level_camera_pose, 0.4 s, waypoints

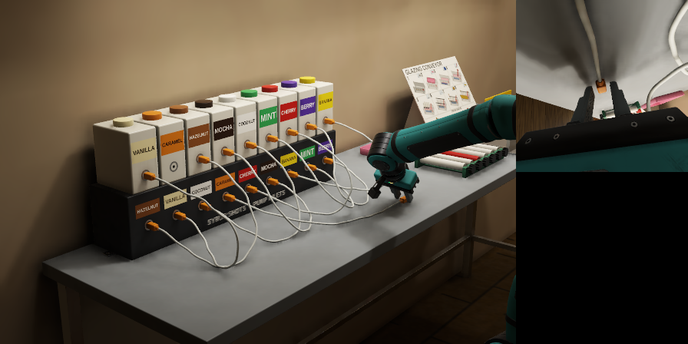R 406 680 1926, 35 75 56, -78 -9 61, 28. Camera 700, 0 30 95, 100 2 0
R601670732535575556422491561028

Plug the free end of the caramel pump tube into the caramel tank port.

R601670732535575556421491561019
